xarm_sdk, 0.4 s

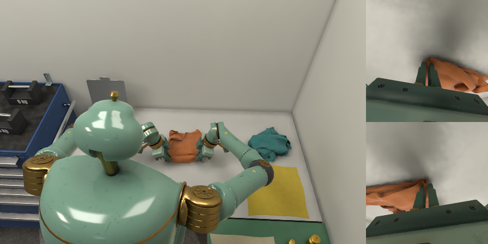R 499 -158 23, -9 37 -92, -97 -23 0, 8. L 464 -22 23, 9 -37 -92, 98 22 0, 7. Base. Camera -282 -278 1131, 66 16 -74, 23 -97 -1
right.set_servo_cartesian([498.7, -157.7, 23.3, 179.9, 22.4, -76.8])
right.set_gripper_position(63)
left.set_servo_cartesian([463.7, -21.8, 22.9, 180.0, 22.5, 102.8])
left.set_gripper_position(56)
base.move(0.0, 0.0, 0.0)

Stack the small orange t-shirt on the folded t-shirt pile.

right.set_servo_cartesian([514.8, -154.5, 53.4, 179.7, 22.4, -76.0])
right.set_gripper_position(55)
left.set_servo_cartesian([479.8, -17.7, 50.4, 180.1, 22.1, 103.8])
left.set_gripper_position(55)
